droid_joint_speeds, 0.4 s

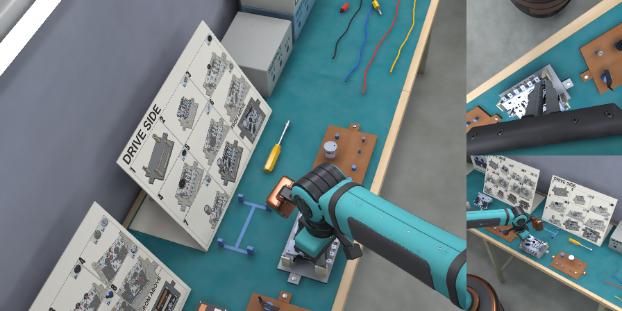R joints 13 -7 119 0 68 -12, 545 -111 845, 0 0 -100, 2 100 0, 7. Camera 178 419 2014, 45 -42 -79, -77 -63 -10

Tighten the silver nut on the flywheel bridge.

[-0.03, 0.00, -0.01, 0.00, 0.00, 1.97, 0.95]
